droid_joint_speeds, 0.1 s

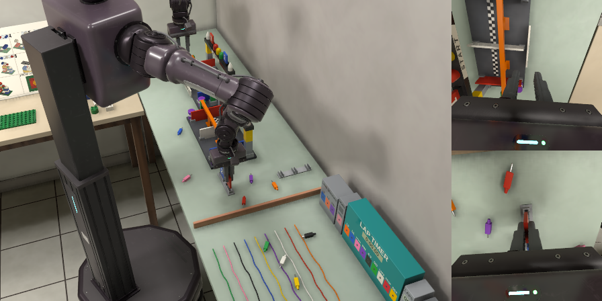R joints 70 75 -121 120 -45 -28 57, 260 -302 838, 0 0 -100, -93 37 0, 5. L joints 99 42 -124 78 -64 12 14, 550 308 972, 0 0 -100, -92 38 0, 25. Torso joints 844. Base. Camera -514 -1220 1963, 49 59 -64, 75 -66 -3

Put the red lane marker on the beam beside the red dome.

[0.27, 0.03, 0.27, 0.32, -0.62, 0.09, 0.45, 1.00, -0.01, -0.01, 0.00, -0.02, 0.00, 0.01, -0.01, 0.77, 0.000, 0.000, 0.000, 0.00]
